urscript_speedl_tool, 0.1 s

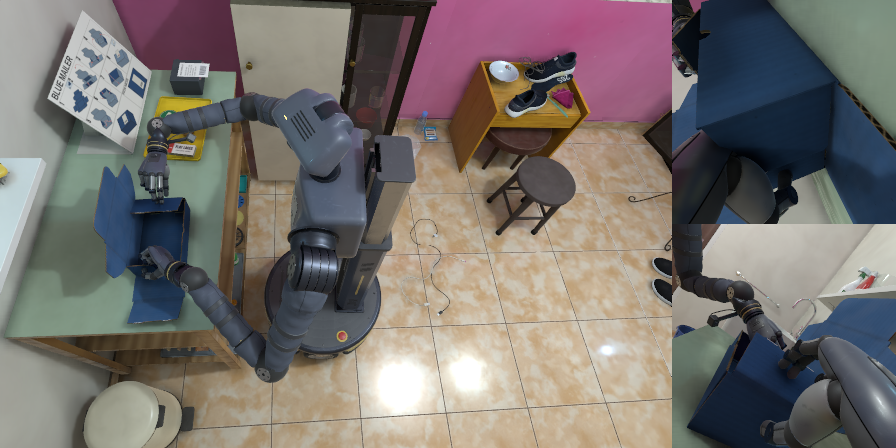R -461 1092 663, 4 76 -65, 5 -65 -76, 60, tips 15 11 124, 24 89 125, 6 83 125, -10 40 66, -21 39 59. L -492 1134 436, -90 40 -19, 20 0 -98, 0, tips 18 -36 106, 20 -50 105, 6 -46 62, -10 -43 55, -22 -42 50. Base. Camera 1184, 7 88 47, 100 -8 0

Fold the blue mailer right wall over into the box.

speedl(in_tool([0.000, 0.000, 0.000, 0.00, 0.00, 0.00]), a=5) # right
rq_move(96) # right
set_thumb([0.000, 0.000, 0.000]) # right
set_index([0.002, -0.033, -0.001]) # right
set_middle([0.000, 0.000, 0.000]) # right
set_ring([0.000, 0.000, 0.000]) # right
set_little([0.000, 0.000, 0.000]) # right
speedl(in_tool([0.000, 0.000, 0.000, 0.00, 0.00, 0.00]), a=5) # left
rq_move(255) # left
set_thumb([0.000, 0.000, 0.000]) # left
set_index([0.000, 0.000, 0.000]) # left
set_middle([0.000, 0.000, 0.000]) # left
set_ring([0.000, 0.000, 0.000]) # left
set_little([0.000, 0.000, 0.000]) # left
set_base([0.000, 0.000, 0.00])
